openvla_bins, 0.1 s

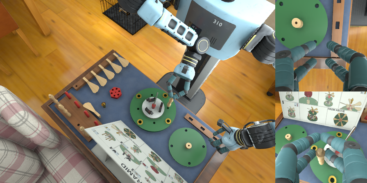R 149 14 762, -39 90 20, -88 -43 19, 0, tips 19 -8 130, 19 6 130, -19 14 131, -19 -17 131. L 331 204 767, -23 31 92, 67 -63 38, 17, tips 19 17 131, 19 -17 131, -19 -16 131, -19 16 131. Base. Camera 884, 3 -44 -90

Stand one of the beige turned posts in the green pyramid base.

128 128 129 128 128 128 0 128 128 128 128 128 128 128 128 128 128 128 128 128 128 128 128 128 128 39 128 128 128 128 128 128 128 128 128 128 128 128 128 128 128
